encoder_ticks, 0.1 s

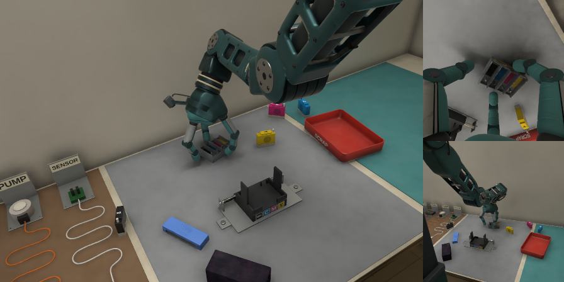R joints 4 30 56 37 -101 72, 517 33 27, -1 -1 -100, 29 -96 0, 73, tips 0 -45 153, 39 22 152, -39 22 152. Torso joints 756. Base. Camera -112 287 541, 75 -31 -59, -43 -90 -7
2095,2393,2683,2472,904,2862,73,0,-45,153,39,22,152,-39,22,152,756,0,0,2048

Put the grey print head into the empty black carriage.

2095,2396,2656,2470,924,2847,73,0,-44,152,38,23,153,-38,23,153,756,0,0,2048
